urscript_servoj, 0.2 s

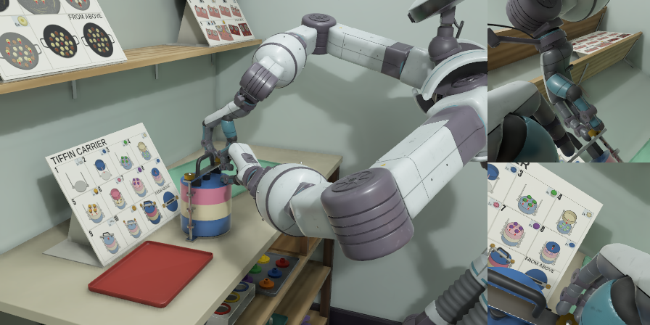R joints 131 30 -108 114 62 -83 106, 706 -17 198, 0 1 -100, 95 -31 0, 16, tips 18 38 152, 35 74 154, 8 75 154. L joints 91 65 -92 126 -60 -25 120, 664 79 180, 66 -51 -55, -32 48 -82, 3, tips 21 -41 153, 24 -75 155, 9 -54 93. Torso joints 456. Base. Camera 280 1416 635, 23 -93 -29, -97 -24 1
servoj([2.2913, 0.5224, -1.8883, 1.9865, 1.0816, -1.4486, 1.8445]) # right
rq_move(220) # right
set_thumb([0.018, 0.038, 0.152]) # right
set_index([0.035, 0.074, 0.154]) # right
set_middle([0.008, 0.075, 0.154]) # right
servoj([1.5936, 1.1393, -1.6020, 2.2074, -1.0407, -0.4401, 2.0936]) # left
rq_move(248) # left
set_thumb([0.021, -0.041, 0.153]) # left
set_index([0.024, -0.075, 0.155]) # left
set_middle([0.009, -0.054, 0.093]) # left
set_torso([0.456])
set_base([0.000, 0.000, 0.0000])

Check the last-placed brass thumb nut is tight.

servoj([2.2914, 0.5211, -1.8876, 1.9807, 1.0853, -1.4529, 1.8468]) # right
rq_move(218) # right
set_thumb([0.018, 0.037, 0.152]) # right
set_middle([0.008, 0.076, 0.154]) # right
servoj([1.5860, 1.1347, -1.6032, 2.2002, -1.0504, -0.4400, 2.1004]) # left
rq_move(211) # left
set_thumb([0.022, -0.024, 0.156]) # left
set_index([0.023, -0.075, 0.155]) # left
set_middle([0.008, -0.054, 0.093]) # left
